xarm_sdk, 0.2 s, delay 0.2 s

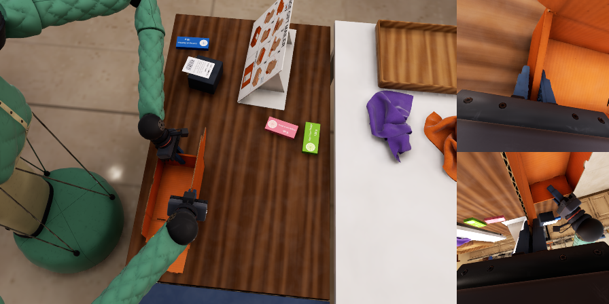R 722 -90 228, -2 71 -70, -100 3 6, 3. L 645 100 49, 44 -12 -89, -7 -99 10, 14. Base. Camera 876 -509 1480, -4 42 -91, 99 11 0
right.set_servo_cartesian([722.0, -90.1, 228.0, 175.2, 45.2, -94.9])
right.set_gripper_position(20)
left.set_servo_cartesian([644.8, 99.8, 48.6, 173.5, -26.1, -0.9])
left.set_gripper_position(105)
base.move(0.0, 0.0, 0.0)

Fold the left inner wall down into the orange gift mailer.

right.set_servo_cartesian([721.3, -89.3, 221.7, 174.1, 44.8, -94.3])
right.set_gripper_position(0)
left.set_servo_cartesian([645.9, 95.1, 46.2, 180.0, -26.2, -1.1])
left.set_gripper_position(3)
